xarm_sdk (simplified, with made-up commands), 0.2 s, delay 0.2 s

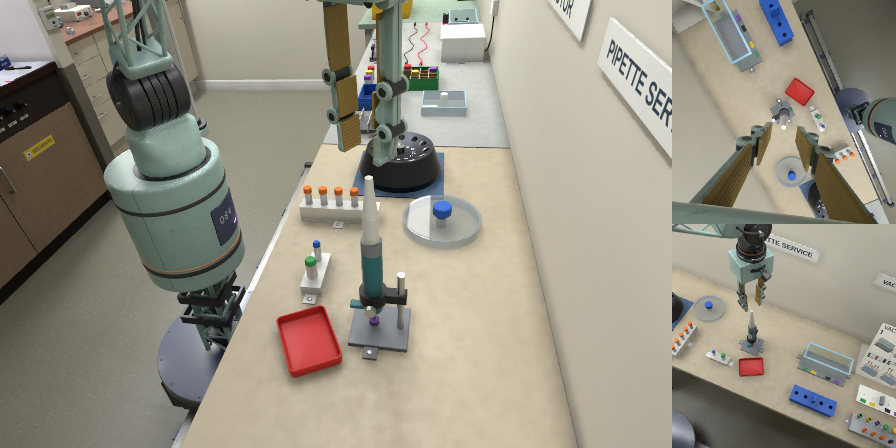R 598 -392 371, 1 0 -100, -82 57 -1, 48. Base. Camera 678 -889 622, -20 77 -61, 98 19 -8
arm.set_servo_cartesian([597.9, -392.4, 370.9, -179.7, 0.1, -124.7])
arm.set_gripper_position(233)
base.move(0.0, 0.0, 0.0)

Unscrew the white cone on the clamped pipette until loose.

arm.set_servo_cartesian([597.6, -390.5, 338.0, -179.7, 0.0, -131.2])
base.move(0.0, -0.1, 0.0)
